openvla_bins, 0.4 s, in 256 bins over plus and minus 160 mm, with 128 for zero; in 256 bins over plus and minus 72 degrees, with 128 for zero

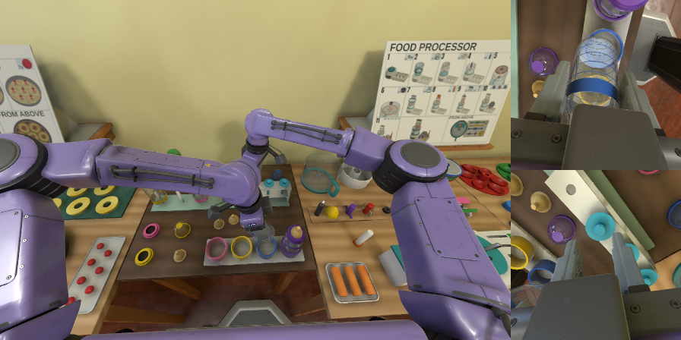R -5 16 617, -8 68 73, 46 -63 63, 36. L 17 156 491, 25 65 72, 5 73 -68, 56. Base. Camera 641, 0 -68 -74

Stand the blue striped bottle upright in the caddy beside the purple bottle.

128 129 132 128 130 126 97 138 146 136 128 116 138 142 128 128 128
